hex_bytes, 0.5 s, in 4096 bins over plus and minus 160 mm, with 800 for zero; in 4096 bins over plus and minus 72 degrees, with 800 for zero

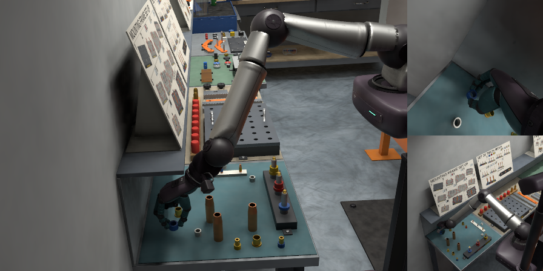R -120 709 917, -7 100 0, -100 -7 -1, 19, tips 15 29 124, 24 63 126, 7 63 124, -10 40 60, -21 39 54. Base. Camera 753, -3 45 89, 100 6 0

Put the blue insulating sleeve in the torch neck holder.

75730F5B0800800800F588028297F27FA7D07F37F47E780380180C7ED7F68187E6800800800
